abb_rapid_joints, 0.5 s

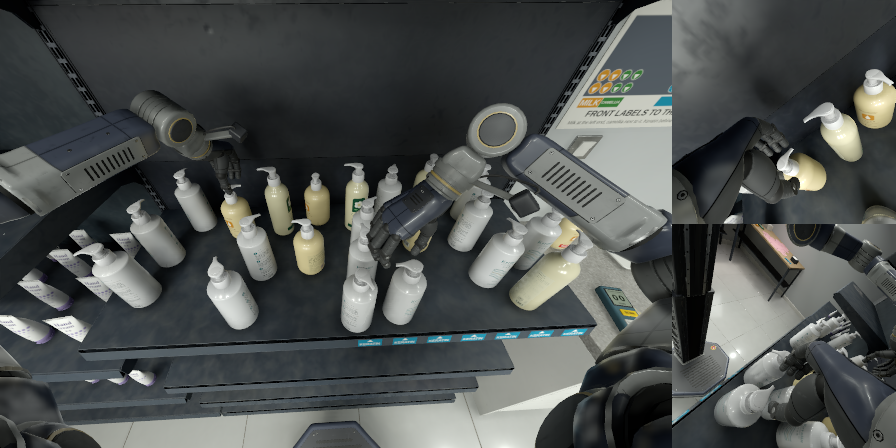R joints 52 87 -71 99 122 -90 -56, 384 -137 221, 0 -1 -100, -31 95 -1, 48, tips 15 16 124, 21 78 125, 4 79 126, -12 79 122, -28 80 109. L joints 43 102 -91 75 82 -60 36, 640 231 209, -1 -1 -100, -100 2 1, 48, tips 15 -15 124, 21 -79 125, 4 -78 125, -12 -79 122, -28 -81 109. Torso joints 831. Base. Camera 115 -4 593, 69 -4 -72, -5 -100 0
T_ROB_R: MoveAbsJ [52.1,87.3,-70.7,99.1,121.8,-90.0,-55.8], vmax, fine, tool0;
T_ROB_R: g_MoveTo 48.0;
T_ROB_R: Set_thumb [14.6,15.5,124.5];
T_ROB_R: Set_index [21.0,78.2,125.4];
T_ROB_R: Set_middle [3.7,78.8,125.6];
T_ROB_R: Set_ring [-12.4,79.1,121.7];
T_ROB_R: Set_little [-28.0,80.3,109.0];
T_ROB_L: MoveAbsJ [43.3,101.7,-91.2,75.1,81.7,-60.4,36.0], vmax, fine, tool0;
T_ROB_L: g_MoveTo 48.2;
T_ROB_L: Set_thumb [14.5,-15.3,124.0];
T_ROB_L: Set_index [20.8,-78.7,125.5];
T_ROB_L: Set_middle [4.4,-78.2,125.4];
T_ROB_L: Set_ring [-12.4,-78.7,121.8];
T_ROB_L: Set_little [-27.9,-81.1,109.0];
Set_torso [830.8];
Set_base [0.0,0.0,0.0];

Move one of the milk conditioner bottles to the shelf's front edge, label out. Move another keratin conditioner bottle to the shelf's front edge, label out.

T_ROB_R: MoveAbsJ [40.4,88.5,-72.3,100.4,121.1,-85.2,-51.2], vmax, fine, tool0;
T_ROB_R: Set_thumb [14.6,15.0,124.5];
T_ROB_R: Set_index [21.1,78.5,125.3];
T_ROB_R: Set_middle [3.8,79.6,125.5];
T_ROB_R: Set_ring [-12.3,78.4,121.8];
T_ROB_R: Set_little [-27.9,79.6,109.4];
T_ROB_L: MoveAbsJ [42.6,101.1,-93.0,71.1,79.7,-60.2,39.0], vmax, fine, tool0;
T_ROB_L: g_MoveTo 48.0;
T_ROB_L: Set_thumb [14.2,-14.6,123.9];
T_ROB_L: Set_index [20.7,-78.8,125.5];
T_ROB_L: Set_ring [-12.4,-77.8,121.8];
T_ROB_L: Set_little [-27.8,-80.6,108.9];
Set_torso [832.1];
Set_base [0.2,-0.2,0.0];
